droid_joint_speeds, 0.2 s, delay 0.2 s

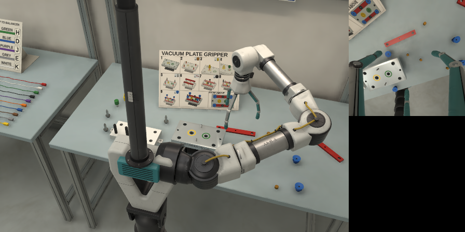R joints 113 59 -92 102 -78 102 6, 480 -258 203, 0 0 -100, -79 -62 0, 160, tips 0 -87 200, 75 43 200, -75 43 200. Torso joints 309. Base. Camera -656 -327 1246, 70 22 -68, 28 -96 -2

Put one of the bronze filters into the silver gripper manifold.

[-0.08, 0.02, -0.02, 0.04, -0.06, -0.09, 0.01, 0.28, 0.000, 0.036, 0.000, -0.033, -0.015, 0.000, 0.032, -0.015, 0.000, 0.000, 0.000, 0.000, 0.00]
